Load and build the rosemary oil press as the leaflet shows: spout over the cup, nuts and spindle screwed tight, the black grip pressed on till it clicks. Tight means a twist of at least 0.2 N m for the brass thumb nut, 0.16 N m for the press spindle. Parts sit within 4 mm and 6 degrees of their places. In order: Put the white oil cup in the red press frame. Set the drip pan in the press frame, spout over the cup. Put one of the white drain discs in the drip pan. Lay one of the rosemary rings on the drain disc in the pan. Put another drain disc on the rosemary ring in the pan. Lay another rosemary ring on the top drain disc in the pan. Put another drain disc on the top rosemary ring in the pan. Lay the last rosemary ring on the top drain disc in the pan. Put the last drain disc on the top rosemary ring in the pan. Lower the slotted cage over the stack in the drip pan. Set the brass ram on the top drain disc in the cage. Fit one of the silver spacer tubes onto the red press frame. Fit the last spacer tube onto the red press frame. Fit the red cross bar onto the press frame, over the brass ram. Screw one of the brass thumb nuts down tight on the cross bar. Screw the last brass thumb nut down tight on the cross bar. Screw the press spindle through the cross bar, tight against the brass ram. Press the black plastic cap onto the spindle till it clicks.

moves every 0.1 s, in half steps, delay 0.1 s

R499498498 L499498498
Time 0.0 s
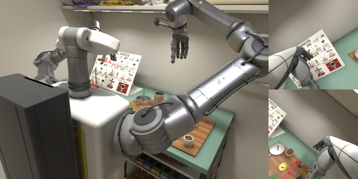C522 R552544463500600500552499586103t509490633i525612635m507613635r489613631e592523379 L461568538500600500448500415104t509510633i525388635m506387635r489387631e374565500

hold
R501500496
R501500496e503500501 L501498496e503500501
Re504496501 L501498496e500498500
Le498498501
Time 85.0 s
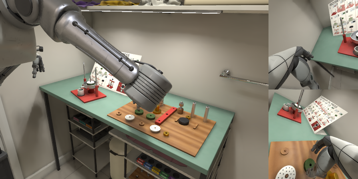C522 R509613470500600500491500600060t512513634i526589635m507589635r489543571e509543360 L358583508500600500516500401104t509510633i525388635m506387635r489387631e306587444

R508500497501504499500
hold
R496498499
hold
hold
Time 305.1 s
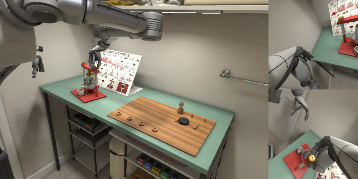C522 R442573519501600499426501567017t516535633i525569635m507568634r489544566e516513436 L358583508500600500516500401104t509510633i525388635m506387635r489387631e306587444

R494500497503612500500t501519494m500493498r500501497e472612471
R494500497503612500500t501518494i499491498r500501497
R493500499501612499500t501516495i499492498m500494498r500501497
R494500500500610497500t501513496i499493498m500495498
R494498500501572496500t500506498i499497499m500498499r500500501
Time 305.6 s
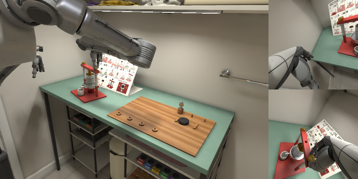C522 R442573519499600499518501598017t516534634i526569635m507568634r489545561e504538437 L358582508500600500516500401104t509510633i525388635m506387635r489387631e306587444

R494498500501524496500t500501500i499500500m500501500
R497496500501466499500t500500499i500501500
R499494499500418500500t500500499i500502500m500501500e559440470
R500494497500394500500t500500499
R503492497501390501500m500501500
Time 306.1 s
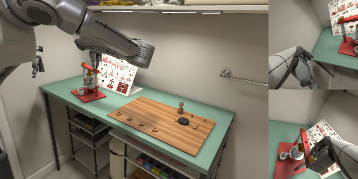C522 R441573519501600499480501598022t515531633i526571635m507570635r489545563e511531434 L358583508500600500516500401104t509510633i525388635m506387635r489387631e306587444

R503494500500392503500t500501500
R500494500499392504500i500499500
R500496500500396503500m500499499e504396548
R501496501500398503500
R499496501499396501500m500499500
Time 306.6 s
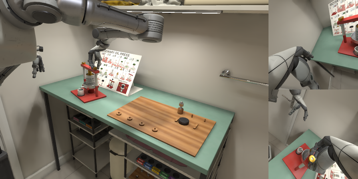C522 R442573519501600500408501539022t516532633i526571635m507570634r489545563e515506442 L358582508500600500516500401104t509510633i525388635m506387635r489387631e306586444

R496498499499392501500
R496498499497416503500t500500501i500501500m500502501r500499509
Rt500502500i499499500m501500500r500499508
R497500497497518500500t501512497i499495499m500496499r500500504
R500500494499570499500t502520494i499490498m500491497r500500497
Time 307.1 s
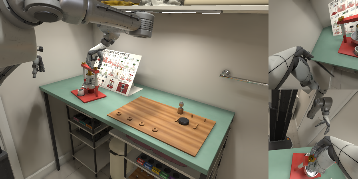C522 R442573520500600500401500486023t515531634i525570635m507571635r489544570e508507452 L358583508500600500516500401104t509510633i525388635m506387635r489387631e306586444

R501500493501598499500t502521493i499491497r500500497
R498500493500602500500t502521493i499489497m499493497r500500497
R496500493501598501500t501519494r500500497e522556439
R494500495501602501500t501519494e504604440
R493500496503610500500t501518494i498490497m500494498r500501497e486618454
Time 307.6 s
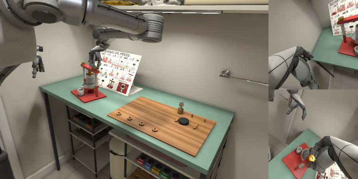C522 R442573519501600499425501566017t516534633i526569635m506567634r489544565e516509438 L358583508500600500516500401104t509510633i525388635m506387635r489387631e306587444

R493500496503612500500t501516495r500501497
R491500497503612500500t501515496i498491498m501495499
R493500499501612499500t501514496i499492498m500496499r500501498
R493500499500600497500t500513496r500501498
R493500499500558497500t500512496i499493498m500497499
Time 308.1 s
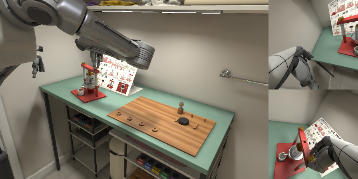C522 R442573519498600500524501597018t516534634i526569635m506567634r489546561e503540437 L358583508500600500516500401104t509510633i525388635m506387635r489387631e306587444

R494498500501520496500t500510497i499494498m500498499r500501499
Rt500510497
Rt500511497
R499498499500500500500t500511497
Rt500511497
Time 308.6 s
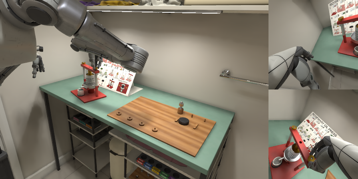C522 R442573519500600500532500595018t516533634i526569635m506568634r489547560e501541439 L358583508500600500516500401104t509510633i525388635m506387635r489387631e306587444

Rt500511497
Rt500511497
Rt500508498i499496499
R494498500500496500500t500503500i500499500m500499500
R494498500500486500500t500499500i500501500m500501500
R496496502500450500500
R497496500500410500500i500501500m500501500
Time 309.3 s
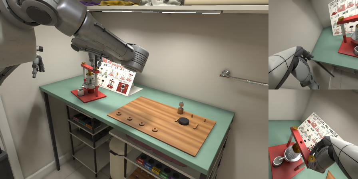C522 R442573519500600500528500596020t515532634i526569635m506568634r489547560e502541438 L358583508500600500516500401104t509510633i525388635m506387635r489387631e306587444

R500494497500392500500t500500499i500502500m500501500
R503492497500390503500i500501500
R503492497502390504500
R503494500500394503500
R501496501500398503500
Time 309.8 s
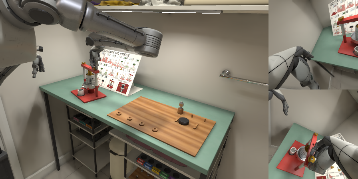C522 R442573519501600500440501580023t515531633i526571635m506570635r489547560e515520434 L358583508500600500516500401104t509510633i525388635m506387635r489387631e306587444

R501498501499398504500
R497498500497396503500
R496496499499392501500t500498501m501501501r500498505
R494498497499422501500t500501501i500501500m501498501r500497511
R497500497499472501500t500500501m500501501
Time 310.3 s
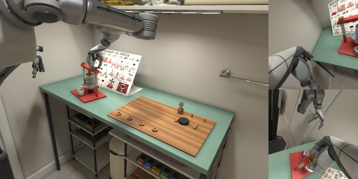C522 R442573520500600501401500490024t515530634i526571635m507571635r489545563e508509451 L358583508500600500516500401104t509510633i525388635m506387635r489387631e306587444

R500500497497530500500t500506499i500497500m500497499
R501500496499578499500t501514496i499492498m499494497r500501498
R503500494499602499500t502521493i499488497m499490496r500500497
R498500493501604501500t501519494r500500497e536516435
R496498493501602501500t501518494i498489497m500492497r500500497e519562436
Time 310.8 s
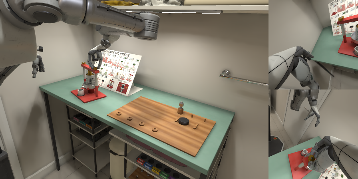C522 R442574520501600499405501530017t516534633i526570635m506567634r489544568e513508444 L358583508500600500516500401104t509510633i525388635m506387635r489387631e306587444

R494498495501604501500t501518494i498489497r500500497e500590448
R493500496503606500500t501516495i498490497m500494498r500500497e481602465
R493498496504610498500t501515495m500495498r500501497
R493498496501612499500t500513496i499492498m500496499r500501497
R493500499501612499500t500512497i499493498m500497499r500501497
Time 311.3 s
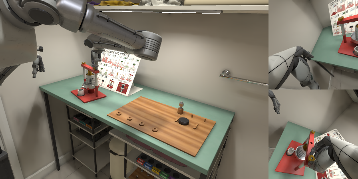C522 R442573519499600499480501598017t516534633i526569635m506566634r489544563e509533434 L358582508500600500516500401104t509510633i525388635m506387635r489387631e306587444

R493498499501590499500t500507498i499496499m500498499r500500499e443546546
Rt500501500i499500500m500499500r500499502
R494496500500488497500t500500499m500500499
R496496499500436497500t500500499i500501500m500501500e543452477
R497494497500402500500i500501500
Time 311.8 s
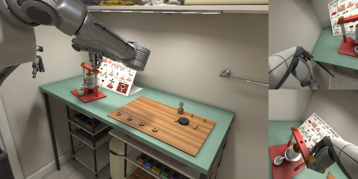C522 R442573519499600500524500597020t516532634i525570635m506567634r489544563e504538438 L358583508500600500516500401104t509510633i525388635m506387635r489387631e306587444

R500492497501390501500t500499500i500502500m500501500
R500492497500390503500
R499494499500390503500
R500496500500394503500e511384544
R501496501500402503500t500501500i500499500m500499499
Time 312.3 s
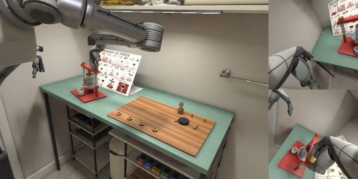C522 R442573519502600500427502568023t515531633i525572635m506569634r489544564e516509438 L358583508500600500516500401104t509510633i525388635m506387635r489387631e306587444

R501494501500404503500
R499496499497398503500
R496498496497400503500t500499501i501500500m501503501r500499507
R494498497497436503500
R497500497497488500500t500507499i500496499m500498500r500500505
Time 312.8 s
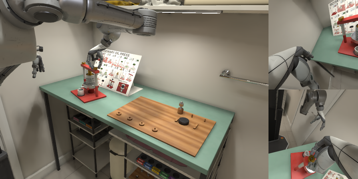C522 R442573519500600501400500493023t515531634i525571635m506570634r489543565e509505450 L358583508500600500516500401104t509510633i525388635m506387635r489387631e306587444

R500500497499546499500t501517495i499491498m500492498r500501498
R501502496500588497500t502522493i498488497m500489497r500500497
R501500493500600500500t502520493i498490497m500493497r500500497
R498500493501594501500t501519494i498489497m500494498r500500497e532516442
R496500493501596501500t501517495r500500497e515572443
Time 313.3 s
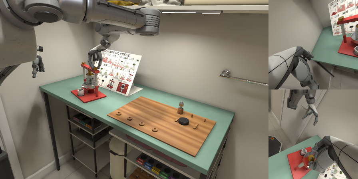C522 R442573520501600499409501542017t516535633i526569635m507567634r489543567e516505441 L358583508500600500516500401104t509510633i525388635m506387635r489387631e306587444

R494500495501600501500t501516495r500500497e498610446
R494500495501606501500t501514496i499491498m500496499r500501497e481614465
R493500496503610500500t500512496i499493498m500497499r500501497
R491500497501612499500t500510497i499494498m500498499
R493500499501612499500t500508498i499495499m500499500r500501498
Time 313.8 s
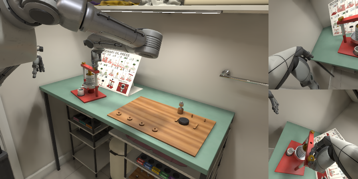C522 R443573519499600499482501598017t516534634i526569635m507567634r489544562e510531434 L358582508500600500516500401104t509510633i525388635m506387635r489387631e306587444

R493500499501588499500t500507499
R493498499501546496500t500508498r500502499
Rt500508498i499496499
Rt500506499i499497499m500500499
R496500499500500500500t500504499i499498499m500501500r500500501
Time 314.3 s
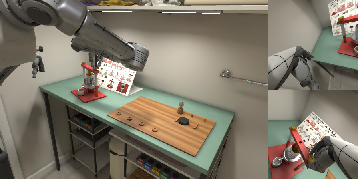C522 R442573519500600500532500595018t516533634i526568636m507567635r489546561e502540439 L358583508500600500516500401104t509510633i525388635m506387635r489387631e306587444

R499498499t500504499r500499502
Rt500504499
Rt500504499m500499500r500499502
hold
hold
hold
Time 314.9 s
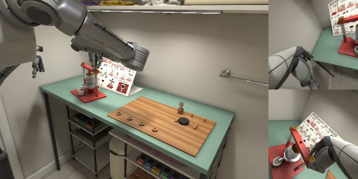C522 R442573519500600500532500595020t516532634i525569635m507568635r489545563e502540439 L358583508500600500516500401104t509510633i525388635m506387635r489387631e306587444

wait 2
R499498499500496500500t500503499i500499500
R496498499500486500500t500501500
R496498499500450500500t500499500i500501500m500501500
R499496499500412500500
R500494497500392500500t500499500i500501500m500501500
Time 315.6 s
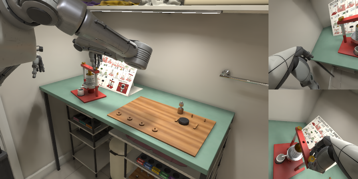C522 R442573519500600500507500600022t515531634i525569635m507569635r489545563e505537437 L358583508500600500516500401104t509510633i525388635m506387635r489387631e306587444

R501492496500390503500t500499500i500502500m500501500
R501492499499390504500t500498500m500502500
R500494500499392504500e522378535
R501496501502398504500t500499500
R501496501500404503500
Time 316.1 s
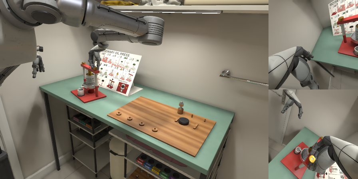C522 R442573519501600500415501552026t515529634i525571635m507572635r489545563e516507439 L358583508500600500516500401104t509510633i525388635m506387635r489387631e306587444

R499496499499400501500r500499503
R496496499497394503500t500501500r500498507
R494498497497420503500t501504500m500497500r500499507
Rt500505499i500498500m500498500
R498500496499524499500t501512497i499494498m500495498r500500499
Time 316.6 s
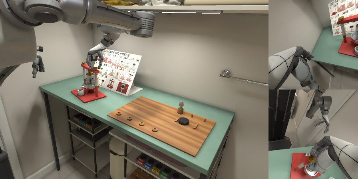C522 R442573519500600500401500484023t515531634i525571635m507570635r489544571e508507452 L358583508500600500516500401104t509510633i525388635m506387635r489387631e306587444

R501500496499576499500t502519494i499490497m500492497r500500497e536484457
R501500496500600500500t502522493i499490497m499491496
R500498494501600501500t502520494r500500497e535504442
R497498494501598501500t501519494i498489497m499491497r500500497e522566436
R494500495501600501500t501517494m500492497r500500497e505606439
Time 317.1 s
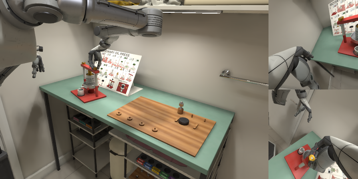C522 R442574519501600499420501560017t516535634i526569635m506568634r489544566e516509438 L358583508500600500516500401104t509510633i525388635m506387635r489387631e306587444

R494500497503606500500t501515495i498491498m501494498r500501497
R494500497503610500500t500514496r500501497
R493498499503612500500t500513496i499493498m500496499r500501497
R494500500501612499500t500512497m500496499
R494498500501598499500t500508498i499496499m500497499
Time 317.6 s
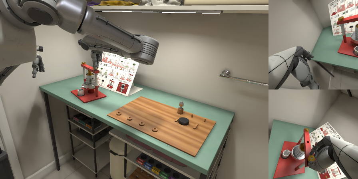C522 R442573519499600499507501600018t516534634i526569635m506567634r489545562e507535435 L358582508500600500516500401104t509510633i525388635m506387635r489387631e306587444

R494498500500554497500t500502500i500499500m500499500r500500501
R497498500500500497500t500501500i500501501m500501500
R499496499500444497500t500500499i500502500e540458480
R500494497501406499500m500502500
R500494497501392501500t500500499i500502499
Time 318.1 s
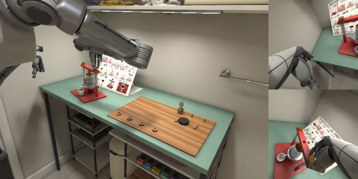C522 R442573519501600499493501600022t515532634i526570635m506570635r489545563e509532435 L358583508500600500516500401104t509510633i525388635m506387635r489387631e306587444

R501492499500390503500i500501500m500501499
R501494499500390503500
R501494501500394503500m501501499e517382538
R501494501500400503500m501500500
R501494501500404503500
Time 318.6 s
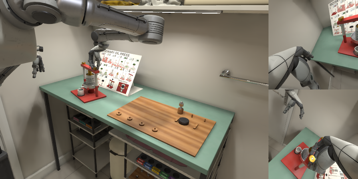C522 R442573519502600500413501549023t515532633i526572635m507571634r489545563e516506440 L358583508500600500516500401104t509510633i525388635m506387635r489387631e306587444

R499498499497400503500t500499500m500499500r500500501
R496498499497394503500t500498501i499500500m500501501r500499509
R494498497497428503500t500501501m500502501
R494500497499478501500t500503499i500498499m500499500r500499506
R498500496499534499500t501512497i500493499m499494499r500500499
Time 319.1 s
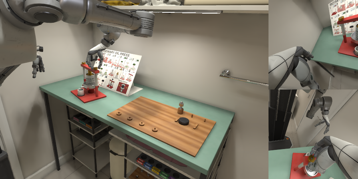C522 R442573520499600500401500485024t515531634i525572635m507572635r489544571e508506452 L358583508500600500516500401104t509510633i525388635m506387635r489387631e306587444

R503500494499582499500t502520494i499490498m499490497r500500497e540486449
R503498494499600499500t502521493i499490497m499491496r500500497
R498498493500596500500t502520494i498489497m500492497r500500497e532508445
R494500495501594501500t501519494r500500497e519570439
R494500495501600501500t501519494i498488497r500500497e503604445
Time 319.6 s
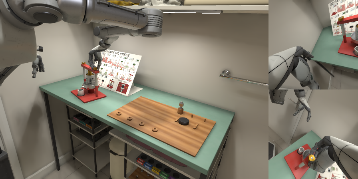C522 R442574519501600498421502561018t516534634i526569635m506568634r489544566e516509438 L358583508500600500516500401104t509510633i525388635m506387635r489387631e306587444

R494500495503606500500t501518494i499490497m500494498r500501497e485612461
R493500496503608500500t501515495i499491497m500495498r500501497
R493500499503612500500t500513496i498492498r500501497
R493500499501612499500t500512496i498493498m500496498r500501497
R494498500503596497500t500512497m500497499
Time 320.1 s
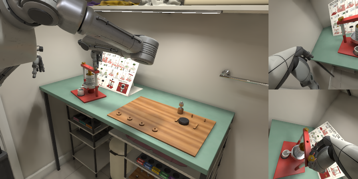C522 R442574519499600499509501600019t516534634i526569635m507568634r489545562e507535436 L358582508500600500516500401104t509510633i525388635m506387635r489387631e307587444

R494498500501554496500t500512497r500501499
R496498502500518497500t501513496
R497498500t501514496i499494498m500496499
Rt501513496
R499498499500500500500t500513496m500497499
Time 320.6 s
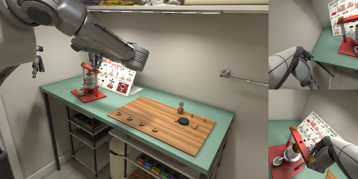C522 R442573519499600500532500595019t516533634i525569635m507568635r489546561e502540439 L358583508500600500516500401104t509510633i525388635m506387635r489387631e307587444

Rt500513496
Rt500513496
Rt500513497
Rt500509498i499496499m500498499
R496498502501496499500t500503500i500499500m500499500
R496498502501482499500t500499500i500501500m500501500
R497496500500444500500
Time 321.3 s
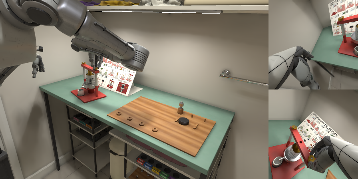C522 R442573519500600500531500595020t516532634i525569635m507568635r489546561e502540439 L358583508500600500516500401104t509510633i525388635m506387635r489387631e307587444

R500496500499410501500t500500499i500502500m500501500
R501494499500392503500t500500499m500501500e564414470
R503492497500388503500m500501500
R501492499500392503500
R501494501502394504500e517386535
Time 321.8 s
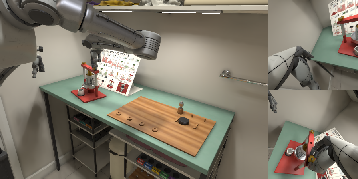C522 R442573519502600499446502584024t515531634i525571635m507571635r489546561e516517435 L358583508500600500516500401104t509510633i525388635m506387635r489387631e307587444

R501496501502400504500t500499500r500499502
R501494501500404503500m500501500r500499503
R499496499499400501500
R496498499497394503500t500499500i500501500r500499507
R494500497497422503500t500502500m500497500r500498508
